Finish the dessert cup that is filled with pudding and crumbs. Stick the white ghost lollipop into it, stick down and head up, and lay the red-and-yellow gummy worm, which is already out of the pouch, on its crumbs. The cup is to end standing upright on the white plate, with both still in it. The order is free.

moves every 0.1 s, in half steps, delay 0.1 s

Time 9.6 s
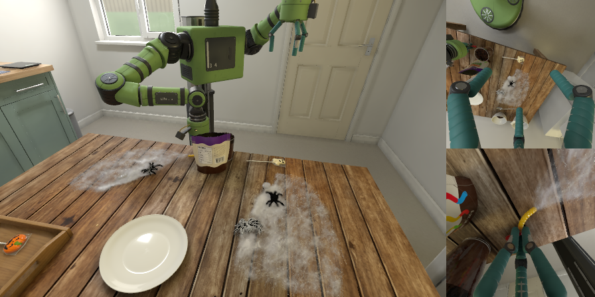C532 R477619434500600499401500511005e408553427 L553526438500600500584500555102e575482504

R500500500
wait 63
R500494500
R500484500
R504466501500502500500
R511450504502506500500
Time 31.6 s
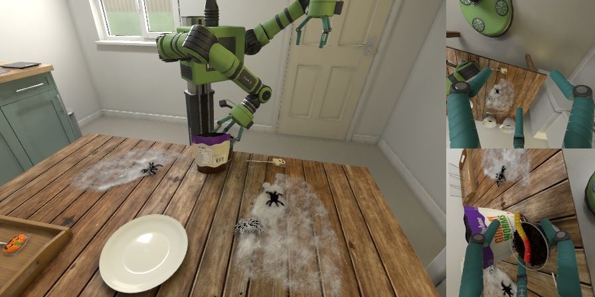C532 R498600425435567464488537592077e484519425 L582524463500600500584500555102e594486529

hold
hold
hold
hold
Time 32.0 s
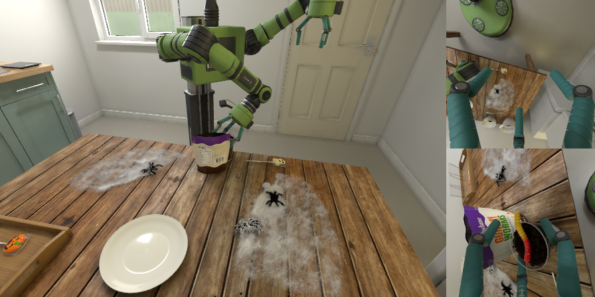C532 R498600425435567464488537592077e484519425 L582524463500600500584500555102e594486529

hold
hold
hold
hold
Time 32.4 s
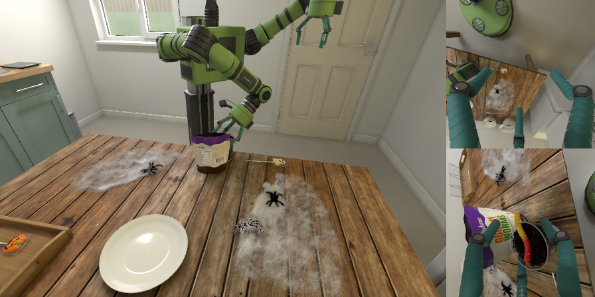C532 R498600425435567464488537592077e484519425 L582524463500600500584500555102e594486529

hold
hold
hold
hold
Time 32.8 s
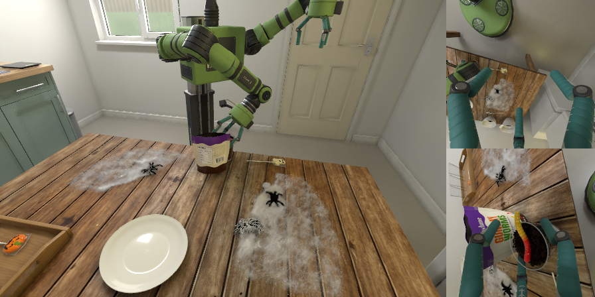C532 R498600425435567464488537592077e484519425 L582524463500600500584500555102e594486529

hold
hold
hold
hold
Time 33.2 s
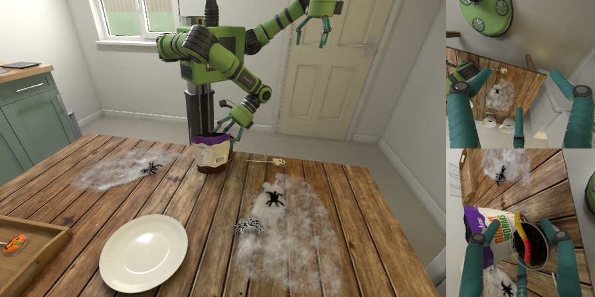C532 R498600425435567464488537592077e484519425 L582524463500600500584500555102e594486529

hold
hold
hold
hold
